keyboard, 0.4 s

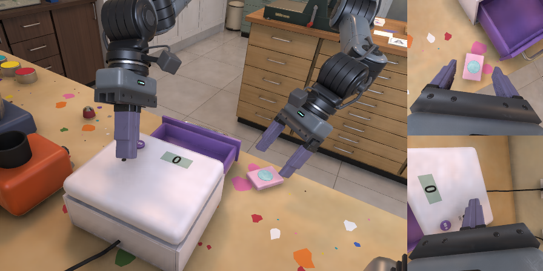R -102 302 352, 3 80 -60, -45 -53 -72, 0. L 178 392 460, -49 85 -21, -41 0 91, 77. Camera 454, 4 60 80, 100 -7 0

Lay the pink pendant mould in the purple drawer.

L> a5 f18 s3 x3
